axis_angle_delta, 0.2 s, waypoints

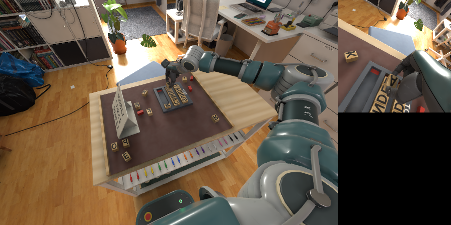R 612 -220 79, 0 21 -98, 100 1 0, 14, tips 15 26 124, 15 65 125, 7 45 62, -10 42 56, -22 42 51. Base. Camera 121 -31 549, 54 -21 -81, -36 -93 0

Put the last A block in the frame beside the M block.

position: -1.6 1.1 0.0; rotation: 0.00 0.00 1.00 20.6; gripper: 0.0; thumb: 0.1 1.4 -0.3; index: 0.2 -1.3 -0.3; middle: 0.0 0.0 0.0; ring: 0.0 0.2 -0.1; little: 0.0 0.0 0.0
base: 0.0 0.0 0.0
